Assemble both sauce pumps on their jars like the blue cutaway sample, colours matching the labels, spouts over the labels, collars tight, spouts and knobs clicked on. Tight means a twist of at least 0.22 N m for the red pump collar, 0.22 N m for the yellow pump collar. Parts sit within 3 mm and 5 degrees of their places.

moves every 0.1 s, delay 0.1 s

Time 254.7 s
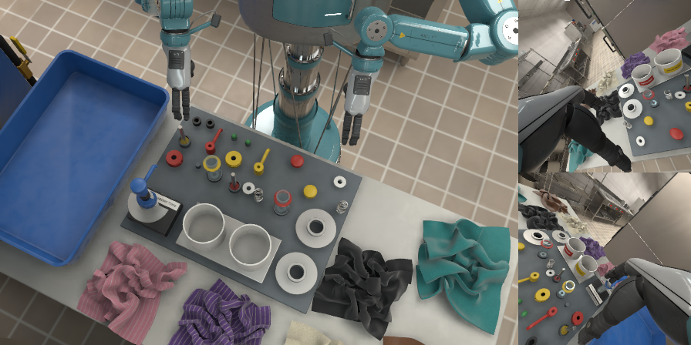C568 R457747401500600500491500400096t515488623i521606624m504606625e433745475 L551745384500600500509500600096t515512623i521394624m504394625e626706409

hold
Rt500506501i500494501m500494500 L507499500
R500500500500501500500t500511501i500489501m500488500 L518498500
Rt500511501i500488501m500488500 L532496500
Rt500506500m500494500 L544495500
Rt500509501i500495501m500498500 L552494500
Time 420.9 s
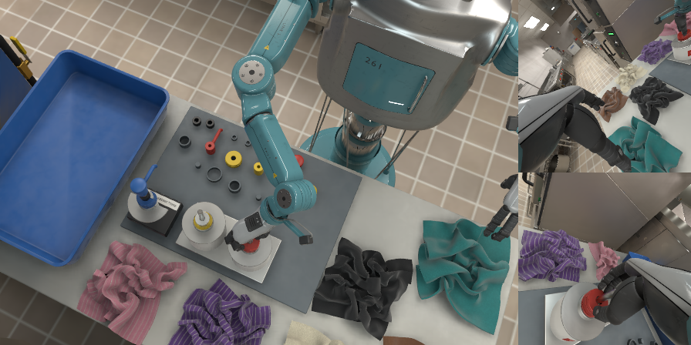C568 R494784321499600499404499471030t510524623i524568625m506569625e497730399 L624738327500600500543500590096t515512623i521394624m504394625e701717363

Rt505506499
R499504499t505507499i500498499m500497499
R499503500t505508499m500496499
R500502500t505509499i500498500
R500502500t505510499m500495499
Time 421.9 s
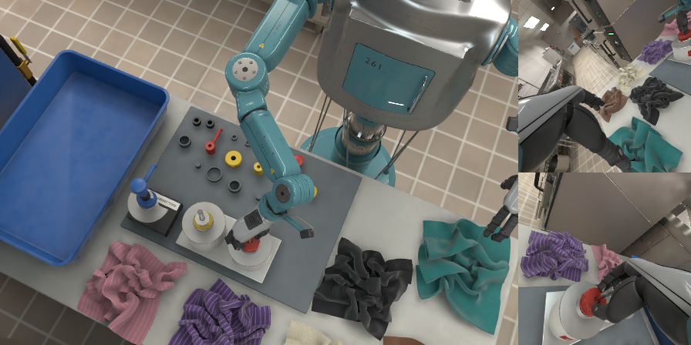C568 R494783322499600499407499462030t515525624i524570625m506571625e493730401 L623738327500600500543500590096t515512623i521394624m504394625e701717364

hold
hold
hold
R499500500500496500500t500501500m500499500
R499500500500479500500t500502500i500499500
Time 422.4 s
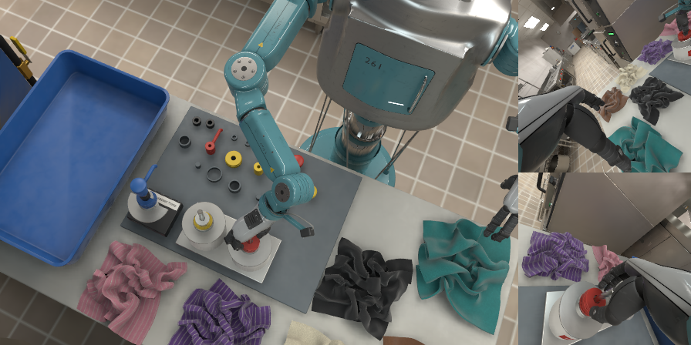C568 R494783322499600499408499460037t515521624i524573625m506573625e492730402 L624738327500600500543500590096t515512623i521394624m504394625e701717364

R499500500500461500500t500508499i500496499m500496499
R499501501500452500500t500501500i500499500m500499500e466498528
R500501501500450500500t500506499i500497500m500496499
R501500500500450499500t500498501i500500501m500500501
R500500500500453499500t500502500i500499500m500498500
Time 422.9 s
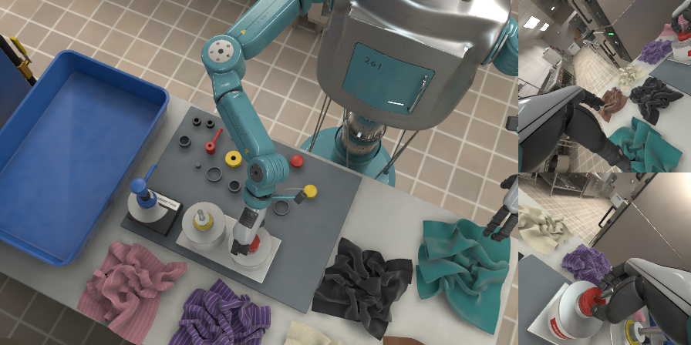C568 R494783322500600499465499406028t515527624i524570625m506569625e478730414 L624738327500600500543500590096t515512623i521394624m504394625e701717364

R499505500499470499500t500497501m500501500
R499511500499488499500e498503503
R500514500
R500518501501501500500m500502501
R500521501501508500500t500498500
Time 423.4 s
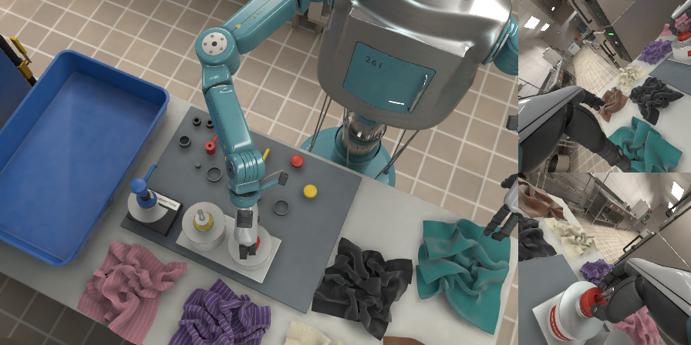C568 R494784322500600497491497400029t515525624i524570625m506568624e476730417 L624738327500600500543500590096t515512623i521394624m504394625e701717364

R500524501502517500500t500498501m501503502
R500524501502531500500t501498501
R499524502502543499500t503501501i500499500m500502502
R498524502501549499500t506505500i500497500m499499501e524511478 L498501497
R498524502501550499500t508506500e531511473
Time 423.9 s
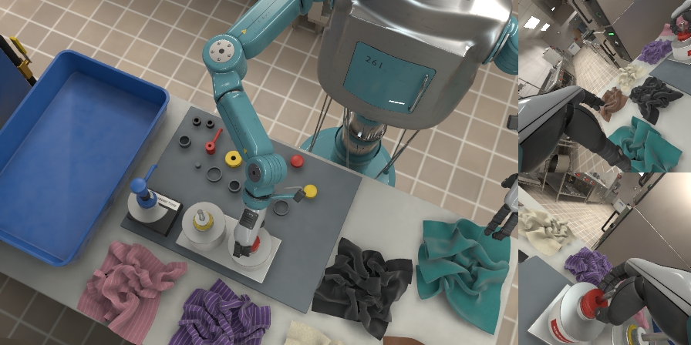C568 R494784321500600497439497421029t506525623i524569625m507569623e482731410 L624738327500600500543500590096t515512623i521394624m504394625e701717364

R499524503502551500500e538510472
R500523502502548499500t510504501
R500523502501531500500t511501501i499500499m500498500
R500523502501513500500t511500502i499501500m500499501
Rt512499502
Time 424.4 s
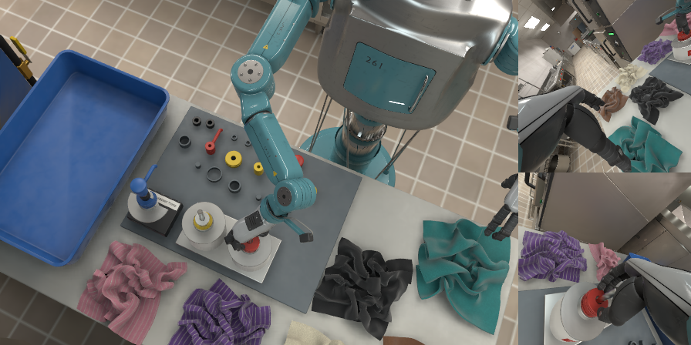C568 R494784321498600498404498471027t504527622i524568624m507570624e496732399 L624738327500600500543500590096t515512623i521394624m504394625e701717364

R500522502t512501502i499500501
R500521502t512502501i499499500m499497500
R500514502501499499500
R500508502501497499500m499498500
R500506501t510502501m500498500
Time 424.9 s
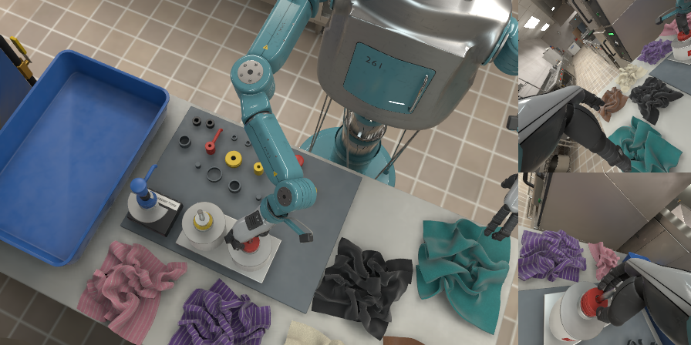C568 R494784322499600499405498468028t507526622i524569625m506570625e495732400 L624738327500600500543500590096t515512623i521394624m504394625e701717364

Rt508503501m500498500
hold
hold
R500495502500499500500t506502501i500499500
R499485506500497500500t506497501i500503500m500502500
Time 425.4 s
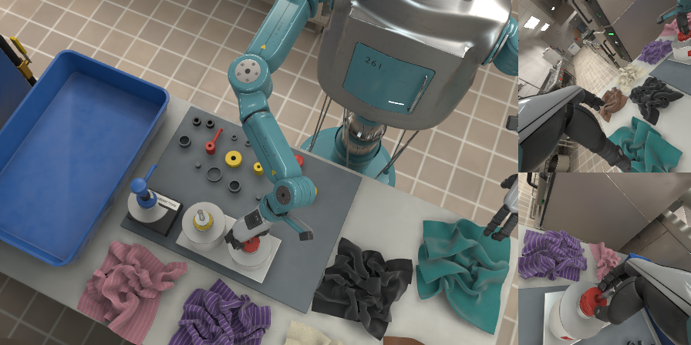C568 R494783323499600499406499467028t512526624i523569625m506570625e494731401 L624738327500600500543500590096t515512623i521394624m504394625e701717364

R497482515500493500500t503489501i500511501m500510501
R495489526500488500500t501482501i500516501m500516501
R493500534500483500500t500485500i500513500m500513500e461499534
R492509538500481500500e461501540
R492516540501481500500
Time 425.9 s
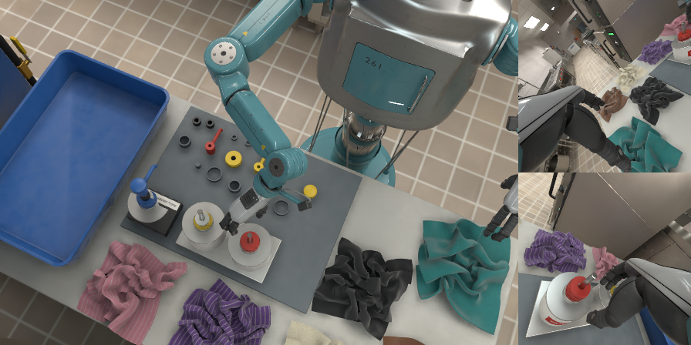C568 R491780336499600498416498446060t515510624i524585625m506585625e477730415 L624738327500600500543500590096t515512623i521394624m504394625e701717364

R493520540501481499500
R493521539501480499500
R492522539501480499500
R492522539501480500500
R493522539501481500500
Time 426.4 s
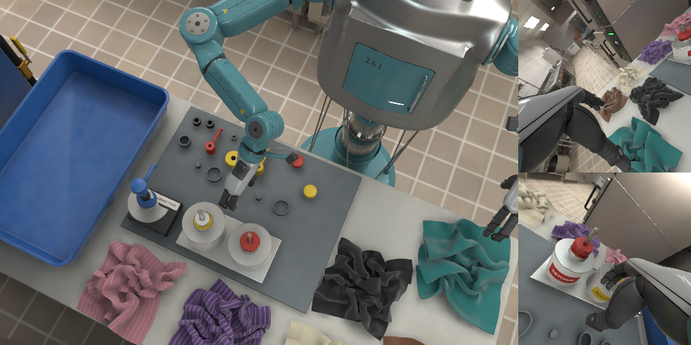C568 R487790357499600499440499420062t515509624i524585625m506585625e464733440 L624738327500600500543500590096t515512623i521394624m504394625e701717364

R493521539501481499500
R492521539500480499500
R492521539500480500500
R493522539501481500500
R493522538501481499500
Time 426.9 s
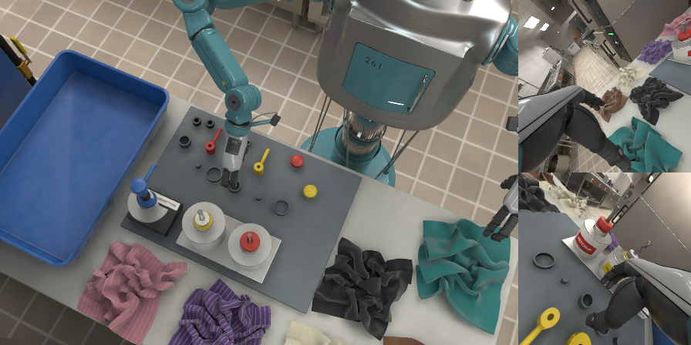C568 R484801377499600499472499404062t515509624i524585625m506585625e460732464 L624738327500600500543500590096t515512623i521394624m504394625e701717364

R493521536500482499500
R494518529500485499500
R496515521500490500500
R497509510500495500500
R499503503
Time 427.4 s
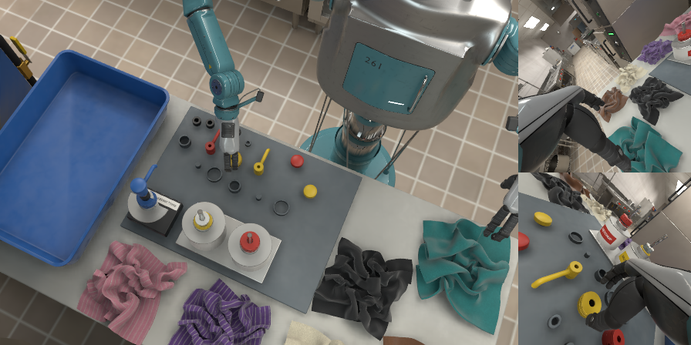C568 R481810391500600499495499400062t515509624i524585625m506585625e460729477 L624738327500600500543500590096t515512623i521394624m504394625e701717364

hold
hold
R501508500501500500500
R501515500
R501518500501500500500
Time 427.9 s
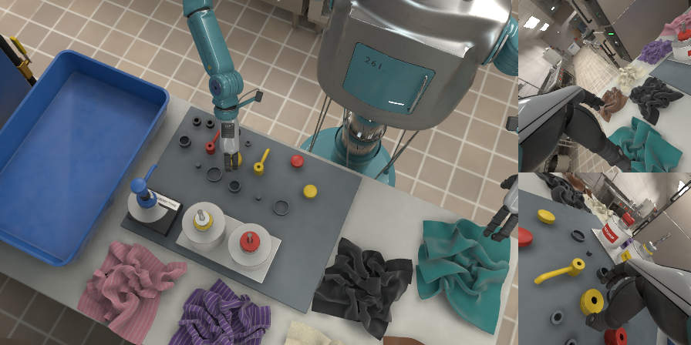C568 R481813391500600500496500400062t515509624i524585625m506585625e460731475 L624738327500600500543500590096t515512623i521394624m504394625e701717364

R501516500e499503492
R500510500e499501495
hold
R500501500
hold
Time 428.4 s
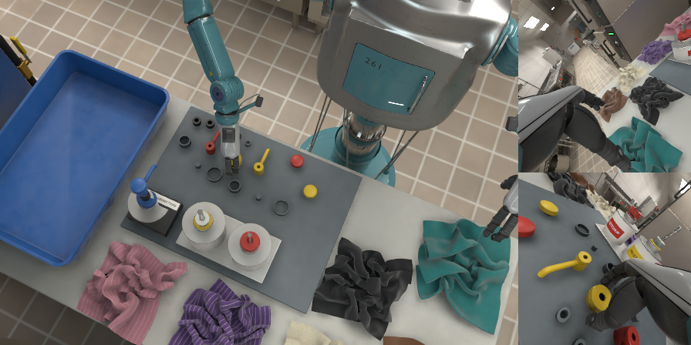C568 R481817391500600500495500400062t515509624i524585625m506585625e460732473 L624738327500600500543500590096t515512623i521394624m504394625e701717364

Rt500504500i500497500m500497500
Rt500510500i500491500m500492500
Rt500513500i500488500m500488500
Rt500507500i500492500m500492500
Rt501503500i500499500m500499500
Rt501509499i500498500m500498499
Rt502516497i499495499m500495498
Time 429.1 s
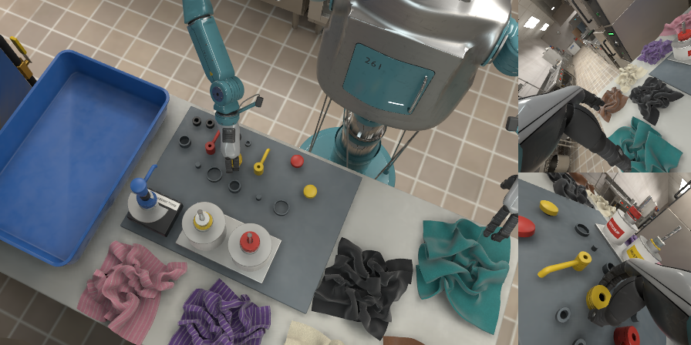C568 R481817391500600500496500400045t515518624i524577626m506577625e460732473 L624738327500600500543500590096t515512623i521394624m504394625e701717364

Ri499494499
R500498499t501516497i499491498m500491498
R500490498
R499480496500498500500
R496468487500495500500
R492461477500492500500
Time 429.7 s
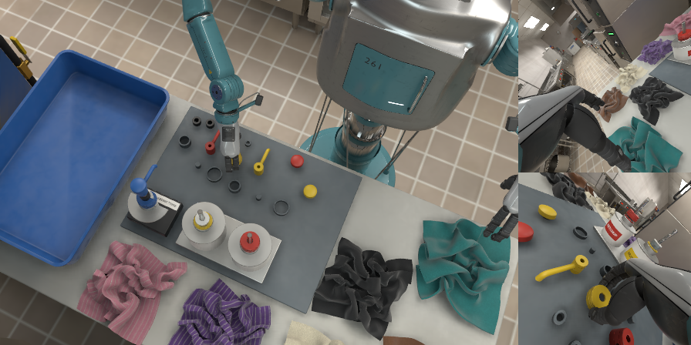C568 R481812389500600501497501400042t515519624i524576625m507576625e460729474 L624738327500600500543500590096t515512623i521394624m504394625e701717364

R489458468500489500500
R488459463500487500500
R489459461500486500500
R489459461500486500500
R488459461500486500500
